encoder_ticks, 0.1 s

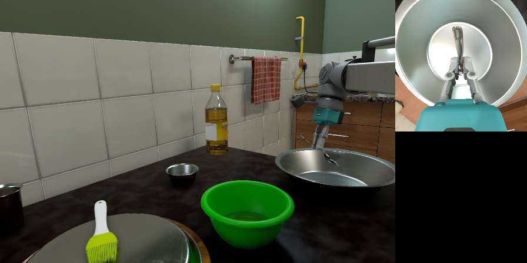R joints 93 207 208 17 -101 81, 62 -859 872, 30 18 -94, 15 -98 -14, 5. Torso joints 555. Camera 393 -199 1076, 0 -98 -22, -100 2 -5
3105,207,208,2241,898,2971,5,555

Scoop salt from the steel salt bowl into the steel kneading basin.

3144,210,212,2376,866,2942,0,555
